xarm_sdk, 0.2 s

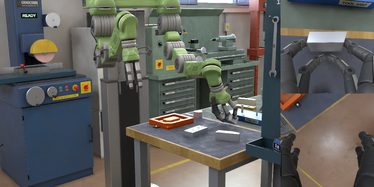R 542 -251 231, 9 6 -99, 94 -34 7, 126, tips 18 -74 147, 18 74 147, -18 74 147, -18 -74 147. L 608 177 42, -8 39 -92, 98 22 1, 66, tips 18 38 146, 18 -43 147, -18 -4 145, -18 4 145. Base. Camera 1880 -886 476, -88 44 -19, 45 89 -3
right.set_servo_cartesian([542.1, -250.6, 231.5, 176.1, -5.0, 70.4])
right.set_gripper_position(850)
right.move_thumb(18.4, -73.8, 146.7)
right.move_index(18.4, 73.6, 146.7)
right.move_middle(-18.4, 73.6, 146.7)
right.move_ring(-18.4, -73.6, 146.7)
left.set_servo_cartesian([608.3, 176.7, 41.9, 179.4, -23.1, 102.9])
left.set_gripper_position(444)
left.move_thumb(18.0, 38.5, 146.0)
left.move_index(18.4, -43.5, 146.6)
left.move_middle(-18.4, -4.5, 144.9)
left.move_ring(-18.4, 4.4, 144.9)
base.move(0.0, 0.0, 0.0)

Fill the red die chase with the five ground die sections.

right.set_servo_cartesian([541.7, -250.4, 231.7, 176.1, -5.0, 70.4])
left.set_servo_cartesian([603.2, 177.6, 40.6, 179.3, -30.2, 97.8])
left.set_gripper_position(344)
left.move_thumb(18.3, 0.4, 133.2)
left.move_index(18.4, 10.7, 125.7)
left.move_middle(-18.4, 37.3, 110.1)
left.move_ring(-18.4, -37.4, 110.1)
base.move(0.2, 0.0, 0.0)
